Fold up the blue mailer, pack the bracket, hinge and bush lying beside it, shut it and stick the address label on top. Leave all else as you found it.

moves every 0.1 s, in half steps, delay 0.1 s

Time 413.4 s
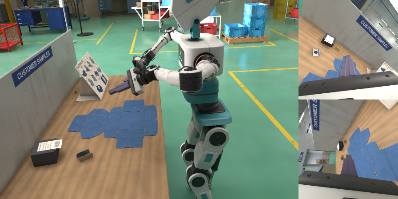C525 R450651648436545437531589533000e533599750 L440631561410541510474428565000e532589488

R505518514482554452500 L529532486540440475500
R509520517482554452500 L537532491540442477500
R514522519482554452500 L543534493538444477500
R520524520482556454500 L549538492536442477500e463492533
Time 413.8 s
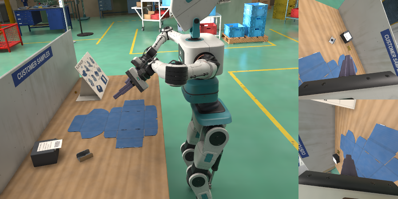C525 R451655652435562457569572500000e526597747 L447637559420559486440423521000e520586496

R524526520482560454500 L555542494536438477500e467486531
R529526518483560457500 L561542495536436477500e476492522
R535526517483560459500e468480477 L565546495536436477500
R541526515485560459500 L565550493534436477500
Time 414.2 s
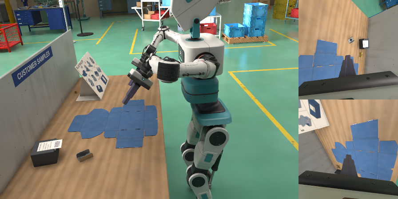C525 R457661656444579474580543457000e518594743 L459646557442577473430436470000e513584502

R545526514487562459500 L563550493532438477500
R551524512489562459500 L561550493532438477500
R555520511493562459500 L561550495534438477500
R564518507495562459500 L558548497534438479500
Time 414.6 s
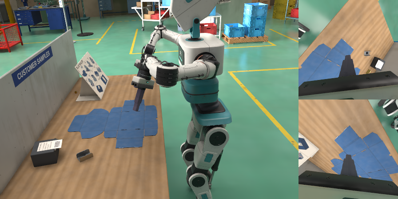C525 R467666659462592488559514421000e512591738 L473657556470592473446461425000e512590501

R570514504497564458500e476490478 L554544500534438479500e533528467
R574508502499564458500e478488476 L550540508536438479500e541532461
R570502500503558462500e480494480 L541532509534442483500
R544502500502536476500e489496487 L524518506521464490500
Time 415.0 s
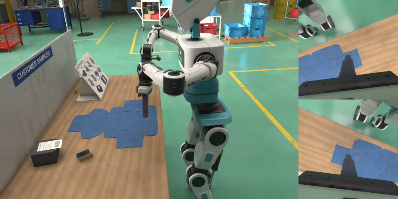C525 R482669660489599498517500401000e507590733 L485667556495599491485490402000e520597494

R514502499e496498496 L508506503508488497500
hold
hold
R498500500500500500500
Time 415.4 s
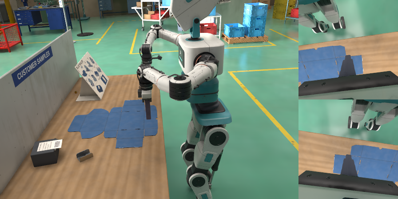C525 R487669660500600500501500400000e505589732 L488669557500600500501500400000e524599491

hold
R500528500 L500526502
R500576500 L498576502
R500606500 L498608502
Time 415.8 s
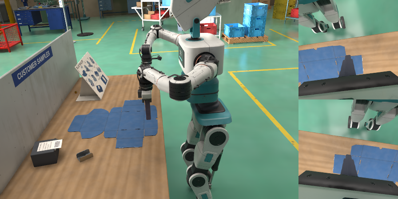C525 R487672660500600500501500400000e505590732 L488672557500600500501500400000e524600491

R498608500 L500610502
R500590500e485536487 L500590502
R500564500 L500564500
R500542500 L500542500
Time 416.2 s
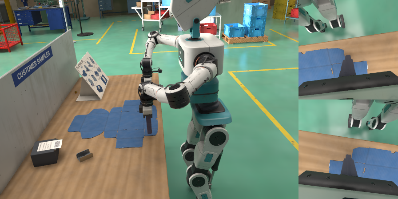C525 R487694660500600500501500400000e501601729 L488694558500600500501500400000e522609493

R500530500 L500530500
R500520500 L500520500
hold
hold
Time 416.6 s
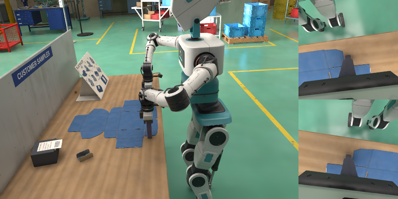C525 R487700660500600500501500400000e500604728 L488700558500600500500500400000e521612494

R501506490 L501506510
R501502482 L501504518
R500502478 L500502520
R499500486 L501502516
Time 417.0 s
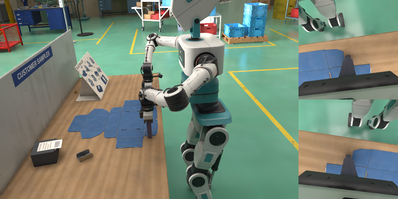C525 R487700659500600501501501400000e499604727 L488700559500600499501499400000e520613494

R499494492 L501496510
R499486492496500500500 L501488510e498486498
R499472488488500501500 L501472512512500501500
R501462482480500500500 L501462518520500500500
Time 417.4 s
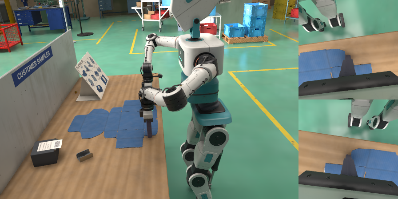C525 R487699658500600501501501400000e498604726 L488700560500600499501499400000e519612495

R500456472470500500500 L500456528528502500500
R501456468468500499500 L501456534532502501500
R499474490484500501500 L501474512518500501500
R500500520504498500500 L502502480496500500500
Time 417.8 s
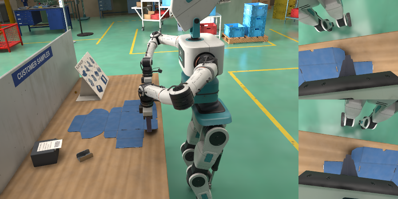C525 R487691655500599484500484401000e506602735 L488691563500599515501515401000e527609490

R499522534514500499500 L499522466486500499500
R500534526512500501500e489502489 L500534474488500499500
R499540508 L501540492
R499536492498500500500 L499538508502500500500
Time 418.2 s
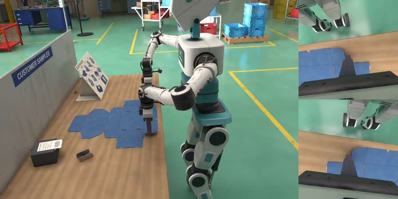C525 R487694660500599490501490401000e506602735 L488694558500600510501510401000e527610490

R499516482488500499500 L499516518512500501500
R500490478480500500500 L500490524520500502500
R502468474476500500500 L500468526524500502500
R503458466474500500500 L501458534526500500500
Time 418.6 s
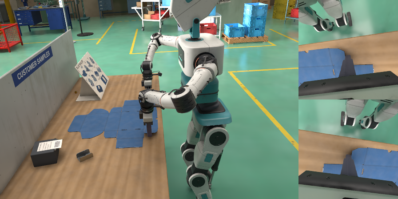C525 R487698657500599483501483401000e507604736 L488698561500599517501517401000e529612489

R502460456478500500500 L500460544522502500500
R502470448484500501500 L500468552514502501500
R501480442 L499480558506500500500e469494514
R501490436 L499490564
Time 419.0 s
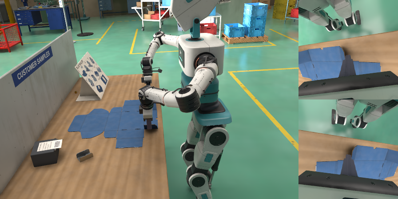C525 R487690649500595468501468405000e511604738 L488690569500595531500531405000e531611488

R499504434508500499500e431494434 L499504566494500500500
R499516436514500499500e423494413 L499516564486500499500
R498528448514500501500 L500530552486500499500
R499536460510500501500 L501538538490500501500
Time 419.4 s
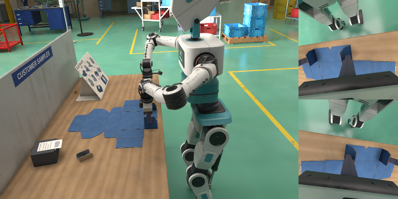C525 R487690635500596473501473404000e497603724 L488690583500596527500527404000e517611497

R500536476506500500500 L502536524494500502500
R501526492504500500500 L501526508496500500500
R500488526504500500500 L500486474496500500500
R499452562506500500500 L499452438492500499500
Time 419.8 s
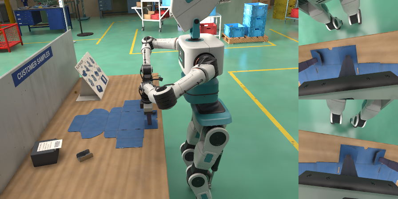C525 R487697629500598479501479402000e490606714 L488697589500598521500521402000e509615504

R497456586512500501500 L499456414488500499500
R490482598516500499500e538474551 L492482403484500499500e541472461
R466502592514500499500e531482539 L465502409486500499500e528480474
R439510577512500499500 L438510423488500501500
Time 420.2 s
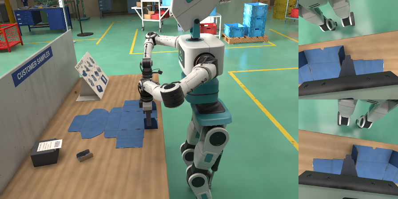C525 R486690646500599487501487401000e498600725 L487690572500599513500513401000e518609496

R415510553512500499500 L416510447490500501500
R401508532510500499500 L404508468490500499500
R396508518508500501500 L397508482492500499500
R395508509508500501500 L395508489492500501500e448500550
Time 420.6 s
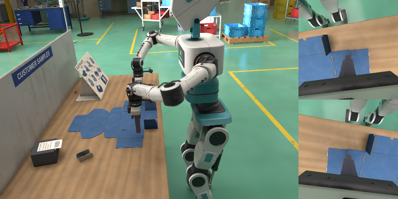C525 R469692659501600495501495400000e498599726 L470692559500600505500505400000e515608498

R395508505e464504449 L396510494e447500556
R395510503504500502500 L394510495496500502500
R395516503 L394516497
R404520502 L404520498498500502500
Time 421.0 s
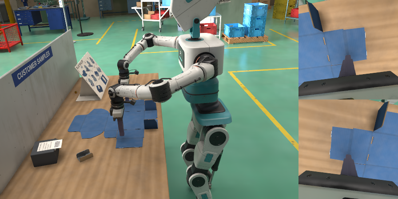C525 R446693660501600499501499400000e491601715 L447693557501600501500501400000e503609510

R440514501 L440512499
L480504500
hold
R500498500
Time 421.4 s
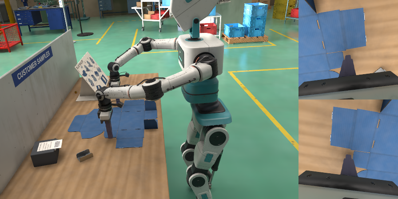C525 R433696661501600499501499400000e487605707 L433696556501600500500500400000e497612521

R498502500 L498502500
R494510498 L492510501
R490518497 L488518503
R492522495 L492522503
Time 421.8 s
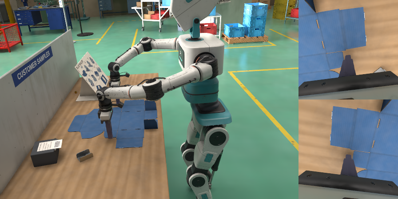C525 R432697660500600500501500400000e487606707 L433697556500600500500500400000e497613521

R497520494 L498520506
R499510488 L501512512
R499502482 L501504518
R499502484 L500504520
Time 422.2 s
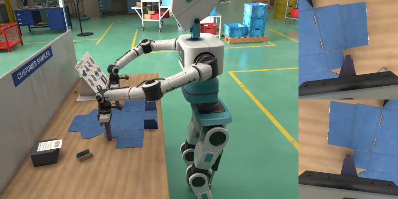C525 R431700659500600500501500400000e486608704 L432700557500600499501499400000e496615524

R501500492e497494494 L501502516
R500494494500500500500 L501496514
R500486494498500500500 L501488514e500490500
R499472488490500501500 L501474516512500501500e501482488
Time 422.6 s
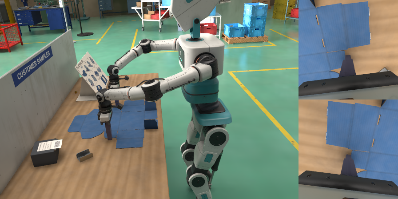C525 R431700658500600501500501400000e485607702 L432700559500600499501499400000e496615524

R499462482480500500500 L500462520522500500500e510490477
R500456472472500500500 L500456530530502500500e512498473
R501456466468498499500 L501458536532502501500e514498473
R501476490484498499500 L501476512516502499500e507494485
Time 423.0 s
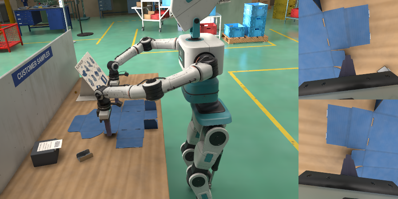C525 R431693656500599490500490401000e487605708 L431693561500599511501511401000e497612520

R500502522504500500500 L501502482496502500500
R499524534514500501500 L499522468486500501500
R500534526514500499500 L502534474486498499500
R501540508506500498500 L501542492494500500500
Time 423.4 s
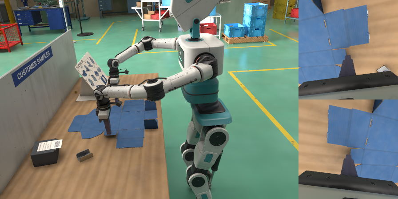C525 R431692658500599488501488401000e489605711 L432692559500599512500512401000e498611518

R500538494498500500500 L500538506502500500500
R499516482488500501500 L501514518512500501500
R500490476480500500500 L500490524520500502500
R500470474476500500500 L500470526524500500500
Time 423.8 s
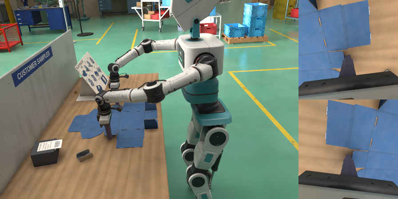C525 R431699657500599487500487401000e488609709 L432699559500599513500513401000e498615519

R501458466474500500500e512492523 L499458536526500500500
R502460454478500500500 L500460546522500500500
R500468446486500501500 L500470554514500499500
R501482442 L499484560506502498500
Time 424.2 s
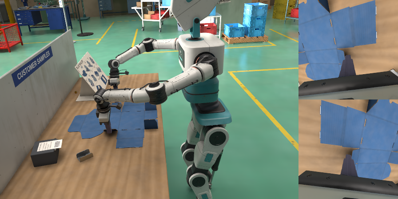C525 R431691651500595470500470405000e490608714 L432691565499596530501530404000e500615516

R499490436 L499490564502500500500
R499502434506500500500 L501504566494500502500
R499516436514500501500 L501516564486500501500e474492550
R500530448514500499500 L500530552486500499500
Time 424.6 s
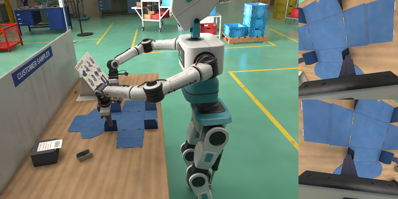C525 R431689638500595470500470405000e487608706 L432689579500595530500530405000e497615522

R499538462510500499500e486506447 L499536538490500499500
R500538476506500500500 L500536524492500501500
R499530488506500500500 L501532512
R500518496 L500518506498500500500
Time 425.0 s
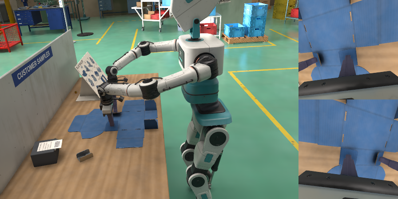C525 R431696629501598478500478402000e483610694 L432696588500598521500521402000e493616532

hold
R500502500 L500502500
hold
R502496504 L500496494
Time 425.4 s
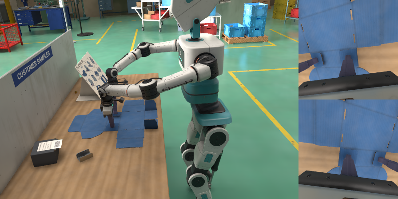C525 R431698628500598479500479402000e483611692 L432698589500598520500520402000e492617534

R504472528502500500500 L504472472498500500500
R505448557506500500500 L507448444494500500500
R504454579510500501500 L507456420490500501500e514462451
R507478587514498499500 L509476410488502501500
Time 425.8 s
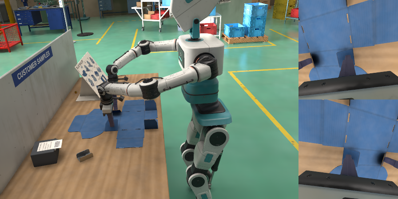C525 R432692634500598481500481402000e484607698 L432692583500598518500518402000e494614528

R534494579510492499500 L538480427494516503500
R563498559504484500500 L572472454503532510500
R577498534502470502500 L590470483509544515500
R579498512504456502500e523482540 L590474509511552517500
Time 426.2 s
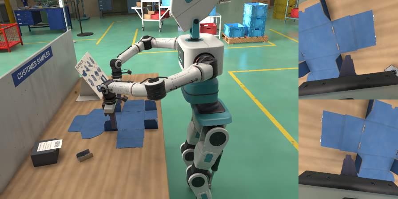C525 R439689651500599488507488401000e489603712 L441687567497599515488514402000e502609512

R576502502504450502500e514480523 L575484538513556517500
R576502498504450502500 L559490561513558517540
R578502498504450500500 L536496581511558517540e493506507
R576502500504450502500 L515500591511556517540e478506522
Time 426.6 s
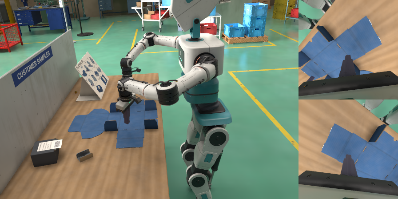C525 R457689652501600491541491409000e494600720 L458682574491596526447517417000e512609500

R574502500504450502500 L506504595513556517540
R576502498504450500500 L504508595512556519540
R576500498504450500500 L500510594512556519540
R576502498502450502500 L500512594512556519531
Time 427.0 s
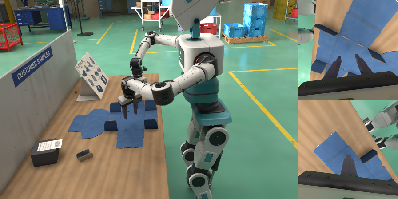C525 R474690652502600494573495431000e496598723 L460683595492592537415513449069e506612507

R577502496502450502500 L500516592512556519500
R577502494504450502500e497494494 L500522592513554517500e469526558
R574502484504450502500e486492481 L498530596509538513500
R569504471504450502500 L498538594505520508500
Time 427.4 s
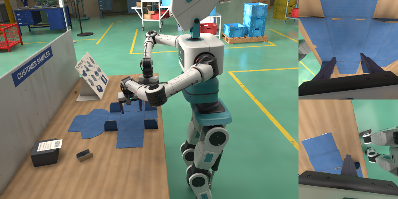C525 R491690651501600497593498464000e497598724 L460687615498588548401504490100e499618519

R553504460504454500500 L501544564
R536504453502464500500 L500546530502502502500
R516504455500480500500 L499542510
R503502466500492500500 L500532504
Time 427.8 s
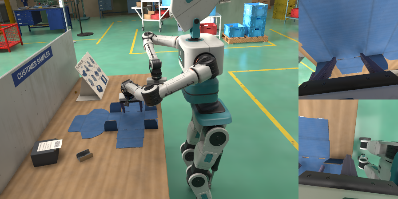C525 R502691643500600500600500498000e490598713 L460696630500587550400500500100e495624531

R497502482 L500520502
R497502494
hold
hold
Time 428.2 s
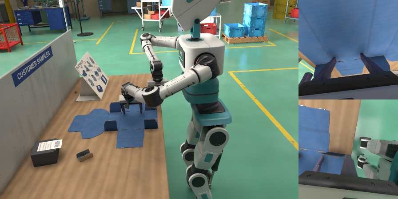C525 R503691638500600500600500501000e487599708 L460698630500586551400500500100e496626532

hold
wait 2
R496500502
hold
hold
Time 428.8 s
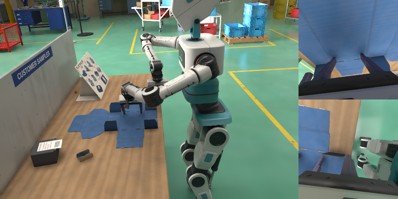C525 R503691639500600500600500501000e487599708 L460698630500586551400500500100e495626532

hold
R488502501
R480500500
R482498499
R486494499
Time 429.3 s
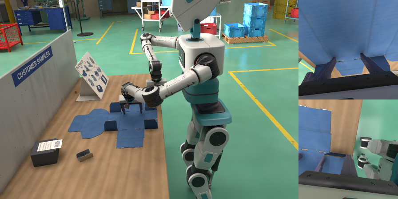C525 R501691639500600500600500501000e488599708 L460698630500586551400500500100e495626532

R480484498
R472474500
R460468499
R448464498e505472506
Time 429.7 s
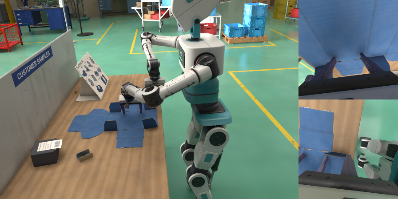C525 R498687639501600500600499501000e488597709 L459698631499586551400499500100e495626532

R436466499e505474506
R430476498e504484504
R426490500
R426502500
